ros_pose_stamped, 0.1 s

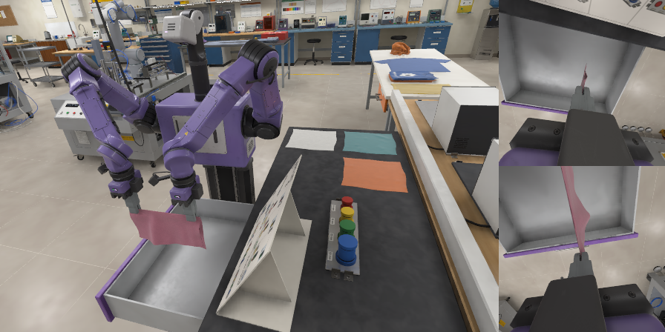R 423 -123 945, -1 0 -100, 100 -1 -1, 2. L 425 79 946, 0 0 -100, 100 -1 0, 2. Base. Camera 1034 463 1502, -83 -26 -50, -26 96 -7
right_pose: {position: {x: 0.4225, y: -0.1233, z: 0.9451}, orientation: {x: -0.711, y: -0.703, z: 0.003, w: 0.001}}
right_gripper: {position: 0.0020}
left_pose: {position: {x: 0.4255, y: 0.0789, z: 0.9458}, orientation: {x: -0.712, y: -0.702, z: 0.002, w: 0.000}}
left_gripper: {position: 0.0022}
base: {forward: 0.0000, left: 0.0000, turn_left: 0.000}

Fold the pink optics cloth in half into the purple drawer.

right_pose: {position: {x: 0.4629, y: -0.1153, z: 0.9260}, orientation: {x: -0.714, y: -0.700, z: -0.001, w: -0.001}}
right_gripper: {position: 0.0000}
left_pose: {position: {x: 0.4668, y: 0.0870, z: 0.9267}, orientation: {x: -0.712, y: -0.702, z: 0.000, w: -0.001}}
left_gripper: {position: 0.0046}
base: {forward: -0.0001, left: 0.0000, turn_left: 0.000}
